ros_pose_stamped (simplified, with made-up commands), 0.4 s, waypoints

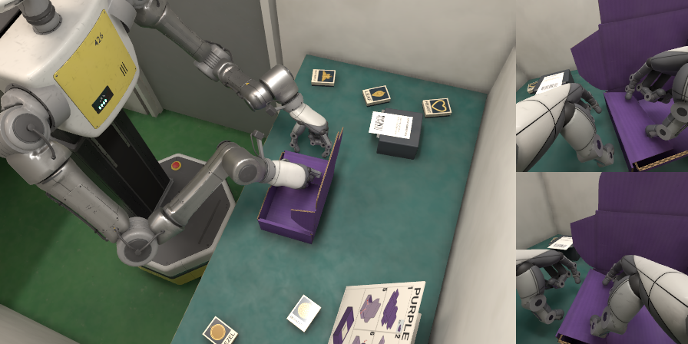R 621 61 74, 0 53 -85, 100 0 0, 42, tips 12 11 131, 16 91 132, 7 47 80, -11 43 71. L 618 133 56, 6 -42 -91, -99 -12 -1, 43, tips 12 -10 130, 16 -91 132, 7 -47 80, -11 -43 71. Base. Camera 874 -486 1188, -29 39 -87, 91 39 -13
right_pose: {position: {x: 0.6207, y: 0.0610, z: 0.0745}, orientation: {x: -0.681, y: -0.678, z: -0.195, w: 0.195}}
right_gripper: {position: 0.0418}
right_thumb: {thumb_x: 0.0124, thumb_y: 0.0113, thumb_z: 0.1308}
right_index: {index_x: 0.0160, index_y: 0.0912, index_z: 0.1316}
right_middle: {middle_x: 0.0066, middle_y: 0.0473, middle_z: 0.0804}
right_ring: {ring_x: -0.0107, ring_y: 0.0433, ring_z: 0.0712}
left_pose: {position: {x: 0.6179, y: 0.1327, z: 0.0555}, orientation: {x: 0.730, y: -0.648, z: 0.164, w: 0.142}}
left_gripper: {position: 0.0428}
left_thumb: {thumb_x: 0.0123, thumb_y: -0.0103, thumb_z: 0.1304}
left_index: {index_x: 0.0162, index_y: -0.0914, index_z: 0.1319}
left_middle: {middle_x: 0.0066, middle_y: -0.0472, middle_z: 0.0803}
left_ring: {ring_x: -0.0108, ring_y: -0.0433, ring_z: 0.0714}
base: {forward: 0.0000, left: 0.0000, turn_left: 0.000}

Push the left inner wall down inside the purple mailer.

right_pose: {position: {x: 0.6211, y: 0.0571, z: 0.0591}, orientation: {x: -0.681, y: -0.678, z: -0.196, w: 0.194}}
right_gripper: {position: 0.0426}
right_thumb: {thumb_x: 0.0117, thumb_y: 0.0100, thumb_z: 0.1307}
right_index: {index_x: 0.0160, index_y: 0.0911, index_z: 0.1315}
right_middle: {middle_x: 0.0066, middle_y: 0.0474, middle_z: 0.0803}
right_ring: {ring_x: -0.0107, ring_y: 0.0433, ring_z: 0.0713}
left_pose: {position: {x: 0.6187, y: 0.1169, z: 0.0532}, orientation: {x: 0.731, y: -0.648, z: 0.164, w: 0.141}}
left_thumb: {thumb_x: 0.0124, thumb_y: -0.0097, thumb_z: 0.1302}
left_index: {index_x: 0.0162, index_y: -0.0915, index_z: 0.1316}
left_middle: {middle_x: 0.0066, middle_y: -0.0472, middle_z: 0.0810}
left_ring: {ring_x: -0.0108, ring_y: -0.0430, ring_z: 0.0717}
